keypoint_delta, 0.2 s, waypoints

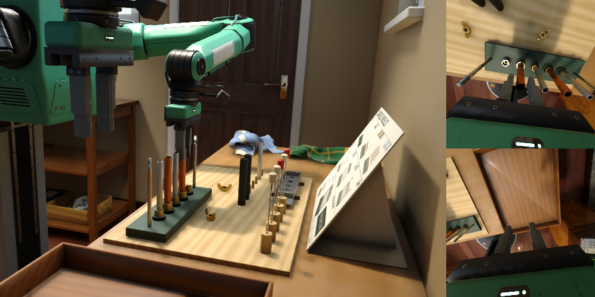R -158 93 510, 0 100 0, -33 0 -94, 34. L -86 236 957, -1 100 0, -27 0 -96, 27. Base. Camera 387, 1 22 97, 100 -4 0

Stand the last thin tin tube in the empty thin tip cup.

R500500500 L499493500 B500500500
